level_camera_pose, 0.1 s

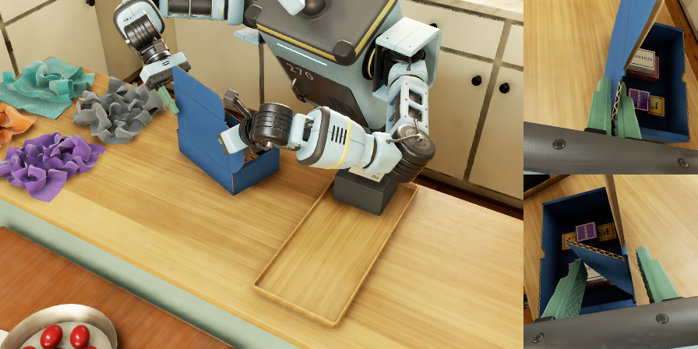R -196 835 1237, 50 62 -60, -77 0 -64, 52. L -91 828 1087, -51 62 60, 76 0 65, 3. Base. Camera 987, -1 65 76, 100 1 0
R451709559550562440423500436052 L477707522449562560576500565003 B500500500

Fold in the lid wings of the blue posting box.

L477708522449562560576500564000
